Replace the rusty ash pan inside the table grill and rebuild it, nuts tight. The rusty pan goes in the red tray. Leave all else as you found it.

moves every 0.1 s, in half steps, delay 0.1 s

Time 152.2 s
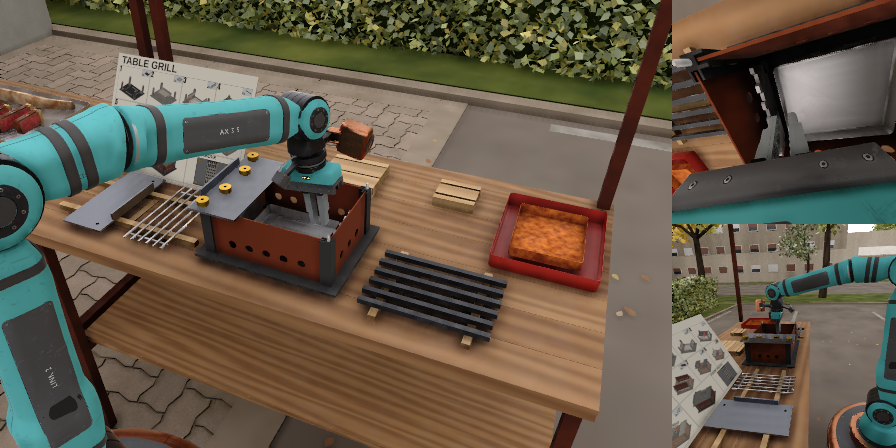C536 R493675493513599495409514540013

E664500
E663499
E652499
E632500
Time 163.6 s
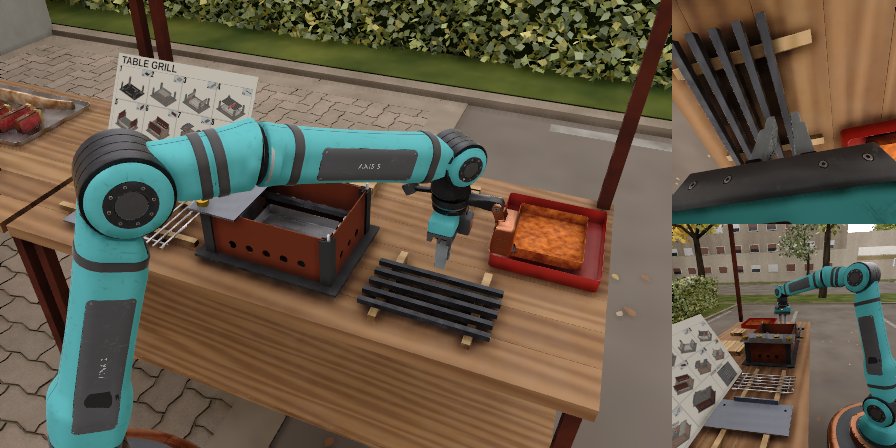C536 R554684471500600500540500591021

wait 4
R496518500
R496540500
R496560502
R496564502
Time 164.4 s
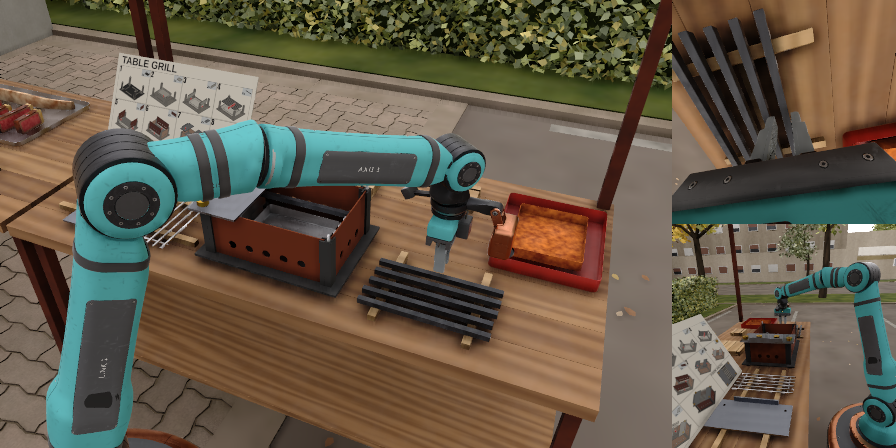C536 R553689472500600500540500591021

R496546502
hold
hold
hold
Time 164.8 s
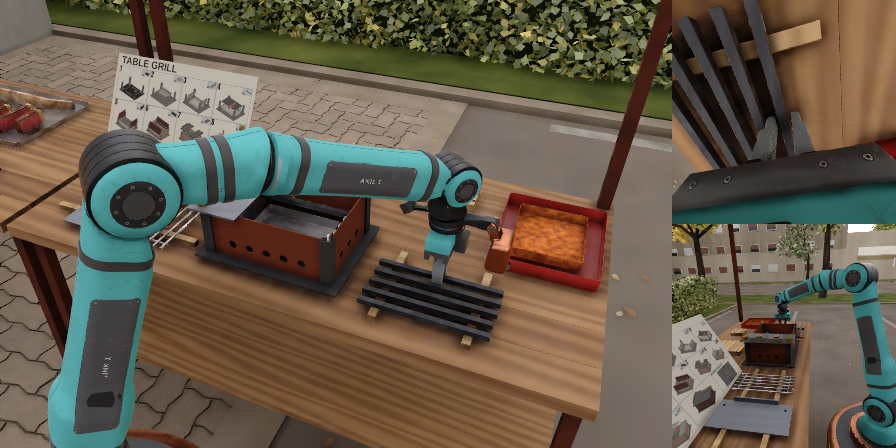C536 R553695472500600500540500591021

R497498499500502500480
hold
hold
hold
R498494501
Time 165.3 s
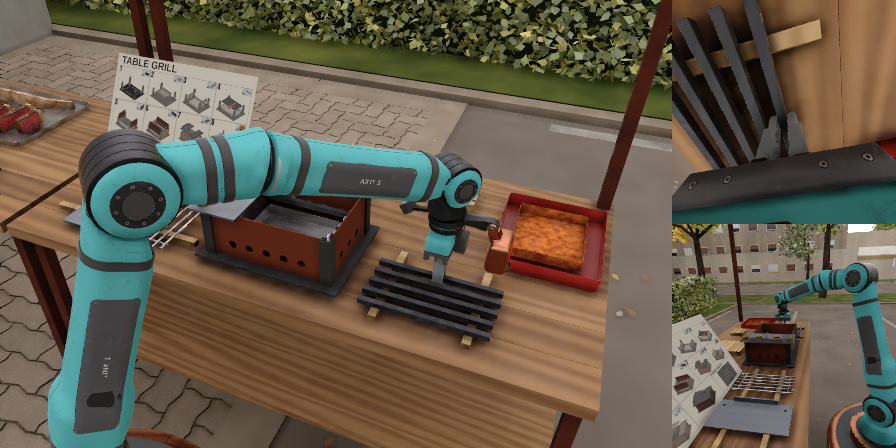C536 R553695472500600500541500591012

R498476501
R498454501
R497432499
R497426499
R497442499
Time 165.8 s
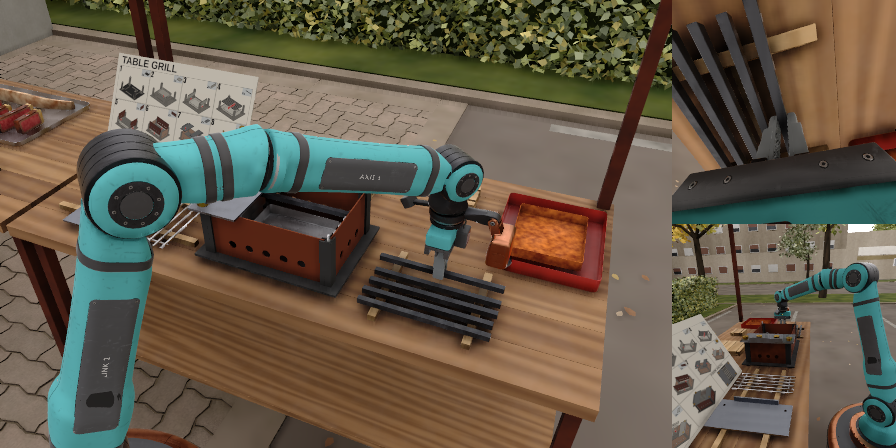C536 R553689472500600500541500591012

hold
hold
hold
hold
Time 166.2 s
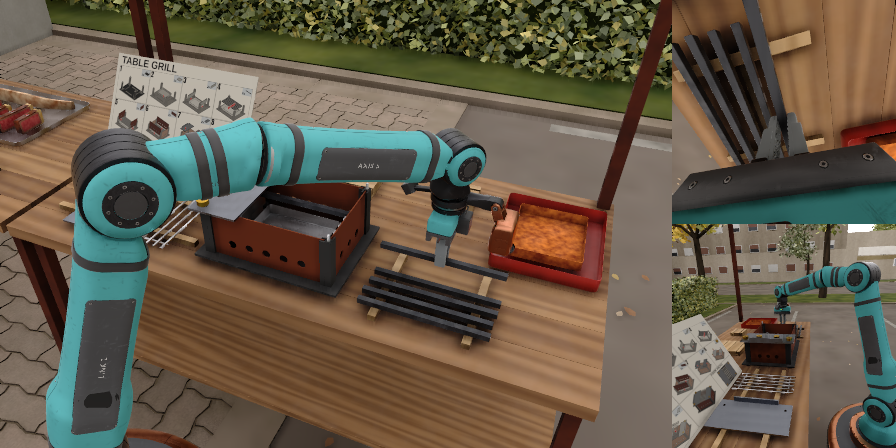C536 R553684472500600500541500591012

R497470499
R496442500
R486400508502498499500
R471374518
R440374538
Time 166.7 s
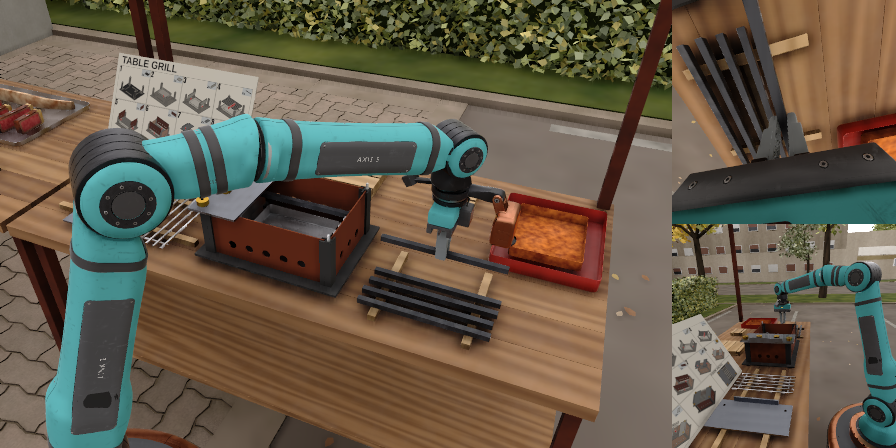C536 R553675472500600500541500591012

R413392556
R385428575
R368460587
R358482594
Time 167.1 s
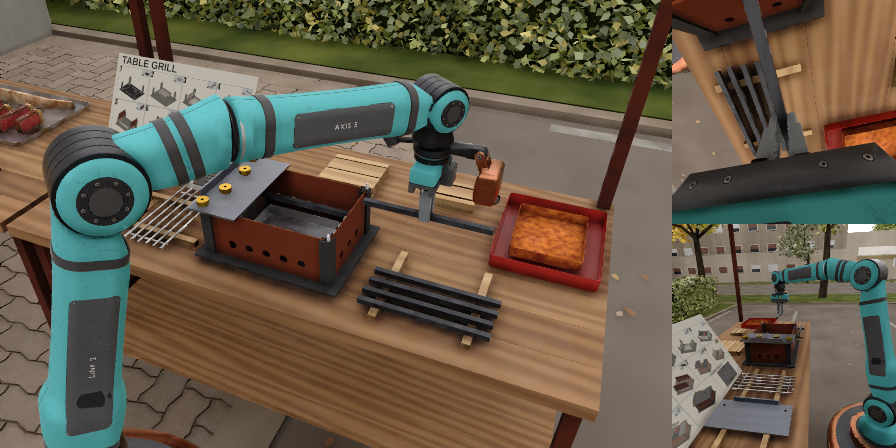C536 R540659481501600500540500591012

R355494593499500498500
R357502587496500491500
R362512579492500482500
R368522567487500471500
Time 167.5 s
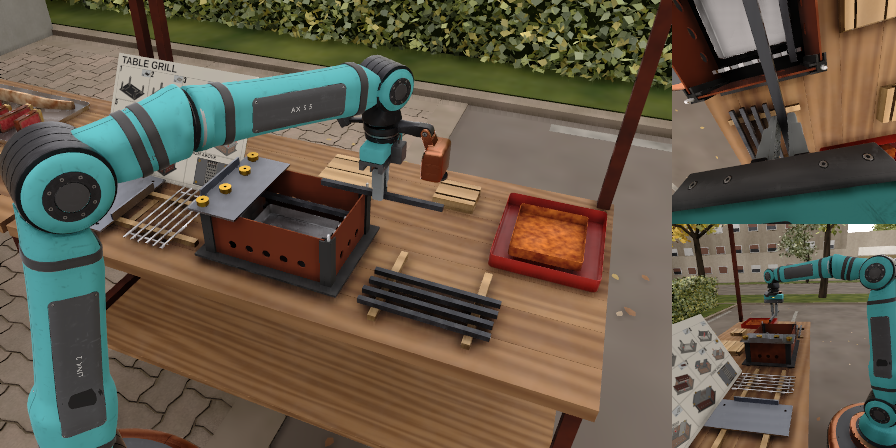C536 R518659495503600499541500591012

R373530559485500465500
R379534554486498469500
R384534550492498477500
R390534547
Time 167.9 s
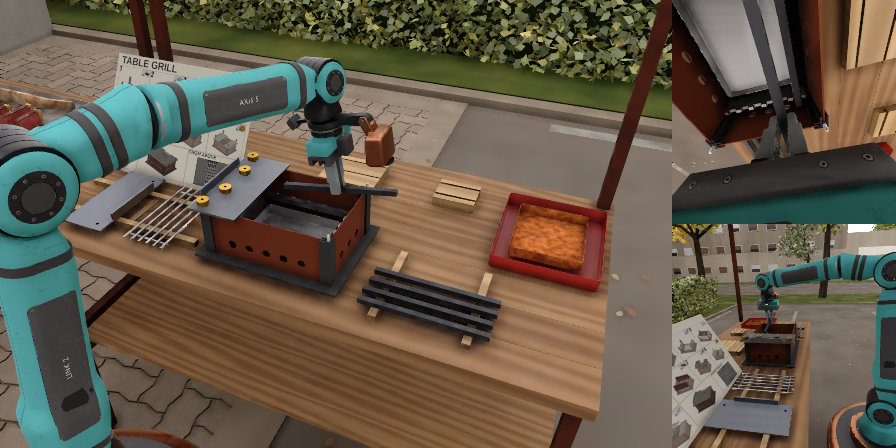C536 R498664505521597491540500591012

R397534543
R417538534504500509500
R439544525510500522500
R466554513516500537500
